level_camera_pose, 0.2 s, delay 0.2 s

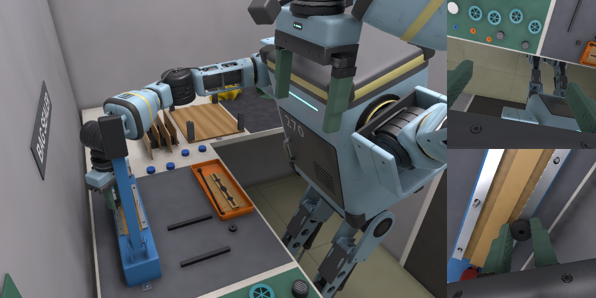R -308 593 689, 0 100 0, -46 0 -89, 22. L 110 186 416, 0 100 0, -37 0 93, 110. Base. Camera 1529, -1 53 85, 100 1 0
R423648422500600500454500411022 L528546354500600500463500593110 B500500500

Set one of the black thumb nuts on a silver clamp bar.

R423650422500600500454500411000
